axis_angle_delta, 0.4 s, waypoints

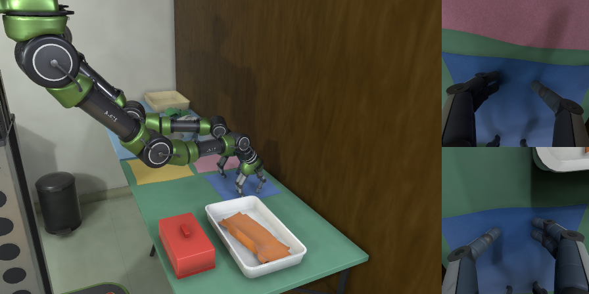R 721 -90 817, -1 0 -100, -100 0 1, 51, tips 0 -34 145, 12 34 147, -12 33 147. L 720 86 817, -1 0 -100, 100 -1 -1, 52, tips 0 35 146, 12 -34 146, -12 -35 147. Base. Camera 125 -1111 1523, 38 83 -40, 92 -40 3

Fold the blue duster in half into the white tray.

right position: -0.1 0.0 -0.4; rotation: 0.54 0.84 -0.10 0.1; gripper: 2.9; thumb: 0.0 0.6 0.0; index: 0.0 -0.5 0.0; middle: 0.0 -0.7 0.0
left position: -0.1 0.1 -0.3; rotation: 0.06 0.99 0.11 0.2; gripper: 3.0; thumb: 0.0 -0.6 0.0; index: 0.0 0.7 0.0; middle: 0.0 0.6 0.0
base: 0.0 0.0 0.0
